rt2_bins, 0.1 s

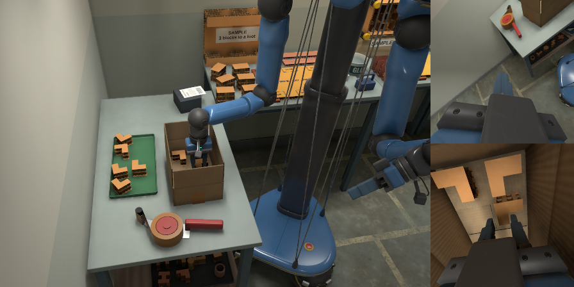R 349 -360 64, 0 0 -100, -61 79 0, 34. L 506 188 337, 36 -67 -65, -85 5 -52, 0. Base. Camera 1234 98 1048, -69 -30 -66, -43 90 3

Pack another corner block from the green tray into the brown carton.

0 132 119 143 127 127 128 162 128 128 128 128 128 128 255 128 128 128
